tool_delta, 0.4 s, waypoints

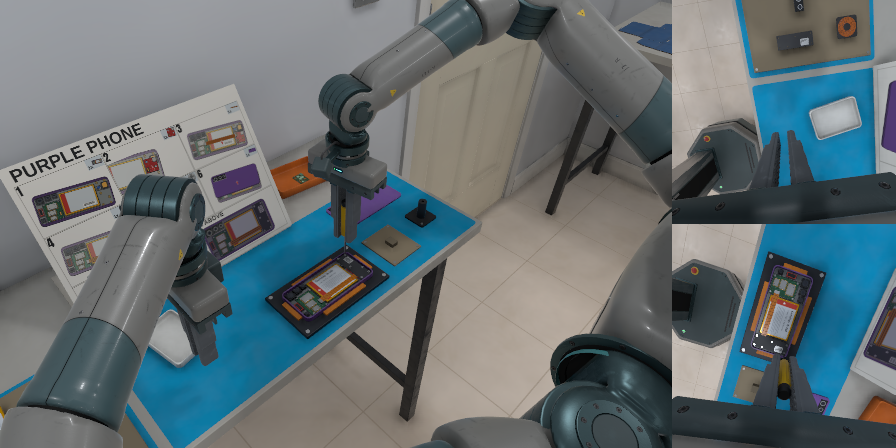R 20 618 687, 0 100 0, -81 0 59, 14. L -184 605 422, 0 100 0, -69 0 73, 13. Base. Camera 1545, 0 66 75, 100 0 0

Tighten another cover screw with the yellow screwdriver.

R500500497500500449486 L500501501 B500500500
